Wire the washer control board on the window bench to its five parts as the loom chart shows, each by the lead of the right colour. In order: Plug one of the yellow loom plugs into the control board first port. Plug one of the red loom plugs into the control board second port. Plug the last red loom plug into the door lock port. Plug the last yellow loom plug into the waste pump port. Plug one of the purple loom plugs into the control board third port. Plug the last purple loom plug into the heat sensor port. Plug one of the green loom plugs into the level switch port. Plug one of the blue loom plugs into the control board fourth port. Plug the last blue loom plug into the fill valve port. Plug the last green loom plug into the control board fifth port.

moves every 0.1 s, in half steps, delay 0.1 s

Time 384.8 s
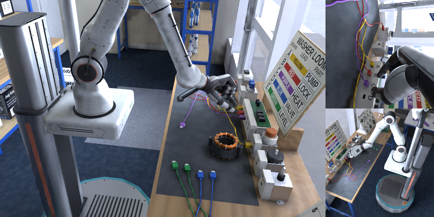C532 R580651508572564473539494592022t521535676i521597678m509561599r486558588l469557578e470518488

R464488506498534500500m500500503r500500503l501499504
R466490506498534500500m500500503r500500503
R466492506500534500500m500501503l500501502
R466494506498532500500r500499502l500501502
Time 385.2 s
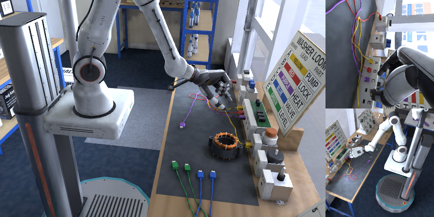C532 R572648508563564456561494579026t521533676i522601678m509561604r486558592l470555583e463516493

R468496504498534500500
R470496504498536500500
R468496504498536500500
R468498506498536500500
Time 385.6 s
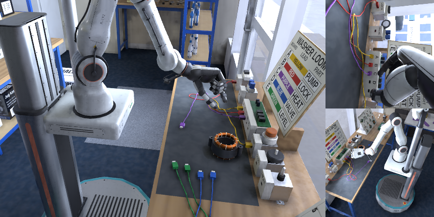C532 R565647509550565442579493561027t521533676i522601678m509561605r486557594l470556585e460516499

R468500504498538500500
R470498504498538502500
R468498504498538502500
R468500504496538500500
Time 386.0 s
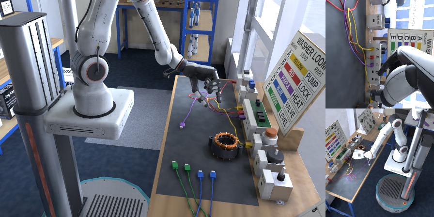C532 R556647509529565430594494534027t521533676i522601678m509561605r486557594l470556585e461517505

R466502502496538500500
R466502502498538502500
R466502502498540502500
R464502502498538502500
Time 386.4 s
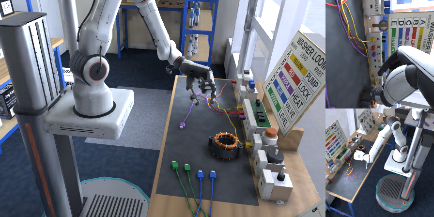C532 R548648510511565425599494510027t521533676i522601678m509561605r486557594l470556585e464520512

R460504502498538502500
R456506502498538502500
R456512500498536502500
R456520498498528502500
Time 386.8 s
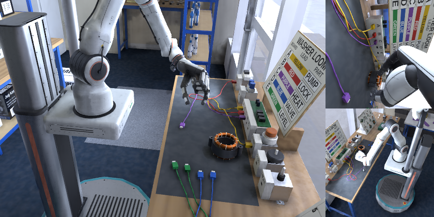C532 R538649510490565425598494482027t521533676i522601678m509561605r486557594l470556585e467524517

R460526494498520502500
R472528490
R486522491498504500500
R494512496
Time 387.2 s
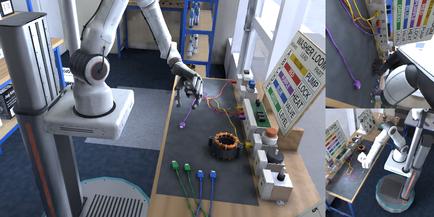C532 R530655509481564426595494470027t521533676i522601678m509561605r486557594l470556585e469527521

hold
R500498498
hold
R498504496
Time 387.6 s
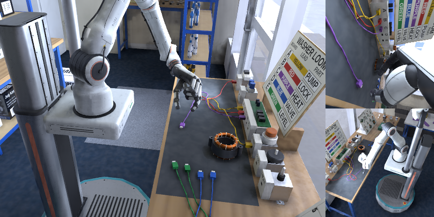C532 R530656509480564426595494470027t521533676i522601678m509561605r486557594l470556585e469527521

R496516492
R495532486502500500500
R493550480t501507499i501493499m500500499r500500498l500500499
R491554477t501502500i500497500m499500501r500501500l501500500
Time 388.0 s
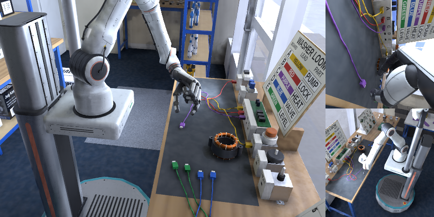C532 R529662507480564426595495470025t521534676i522599678m509561605r486557594l470556585e472530523

R491546479t501508499i501492499m500500499r500501499l501500499
R495532486t500498501i499501501m500501500
R497520490i499501500m500501501r500500501l500499500
R496514492
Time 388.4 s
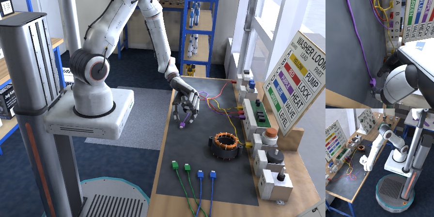C532 R528671503480564426595495470022t521536677i522597678m509562604r486557593l470556584e476534526

R496510496l500500501
R498506498
R498502498
Rt501500500
hold
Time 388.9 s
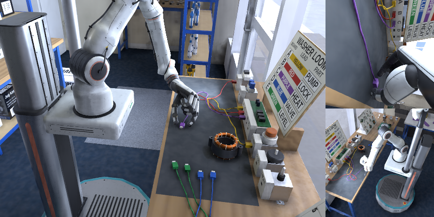C532 R528672503480565426595495470023t520536677i522597678m509562605r486557594l470556585e477535527

Rt502500500
Rt502505500i500497500
R498500496i500496500
Rt501506500i500496500
R498500496t501506500i500495500
Rt501505500i500495500
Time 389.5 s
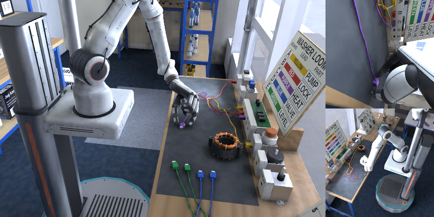C532 R528672503480565426595495470017t520540677i522594678m509562605r486557594l470556585e477535527

Rt502505500i500495500
Rt501505500i500495500
Rt501506500i500495500
Rt501506500i500495500
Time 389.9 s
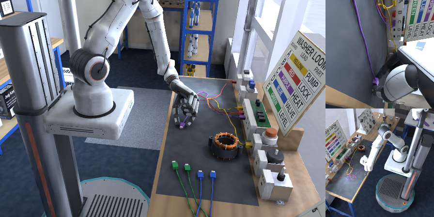C532 R528672503480565426595495470008t520545677i522587678m509562605r486557594l470556585e477535527

Rt501506500i500495500
Rt502508498i501493498m500500499r500500499l500500499
Rt503517494i503483494m500500495r500500496l500500496
Rt504525490i505476490l501501496
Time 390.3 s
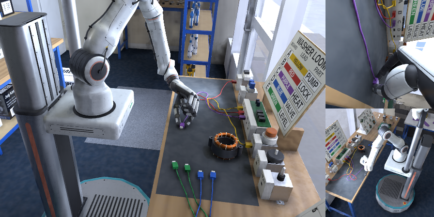C532 R528672503480565426595495470004t520548677i522584678m509563604r486557593l470556583e477535527

Rt503519493i503482493m500500495r500500496l501501496
Rt502512496i501489496m500500496r500500496l501501496
R502488502t502513496i501487496m500500496r500500496
R508472504t502512497i501489497m500500496r500501496l501501497
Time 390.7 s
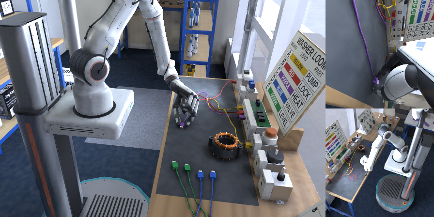C532 R528672503480564426595495470004t520549676i522584678m509563598r486557587l470557578e477534526

R518456499m500500496r500501496l500501497
R531446490m500500496r500501496l500501497
R548444471i502488496m500500496r499501496l500501497
R563444449t502515495i502485495m500500496r499501497l500501497
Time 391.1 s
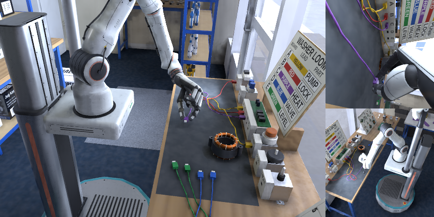C532 R535661501480565426595495470004t521549676i522585678m509563593r486558582l470558574e474529519

R570452434t502518494i503483494m500501496r499502498
R568460428t503521493i504480493r500502498l500501499
R569466422t503523492i504477491
R567470418t503526491i504475490r500502499
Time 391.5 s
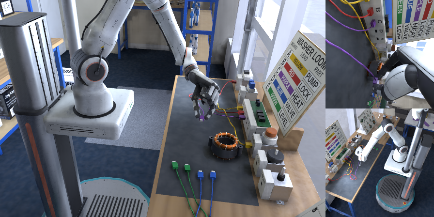C532 R550652485479565427595496469004t521549676i523584678m509564589r486560580l469560572e477525508

R559474421500490498500
R550478425500478498500i504475490
R538482432498468496500
R529488442498462496500
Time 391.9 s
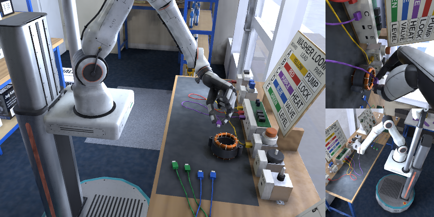C532 R564647467491564424599496485003t520549676i522584678m509564589r486561580l469560572e476522499

R521490449500460496500
R517492451502460498500
R513492455502460498500
R510494459502462498500
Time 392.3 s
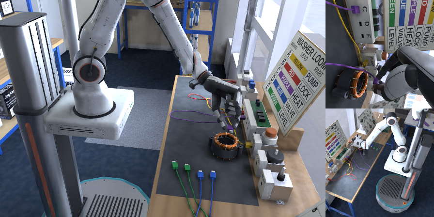C532 R569645458511564424599496510003t520549676i522584678m509564589r486561580l469560572e469518490

R508496462502464498500
R506498464502468498500
R504498466502470498500
R504498470502472498500
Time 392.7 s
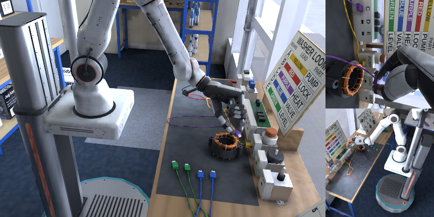C532 R572644450529564429594495534003t520549676i522584678m509564589r486561580l469560572e464516483

R501500474502478500500
R501500478502480500500
R503498478502480500500
R501500476502482500500
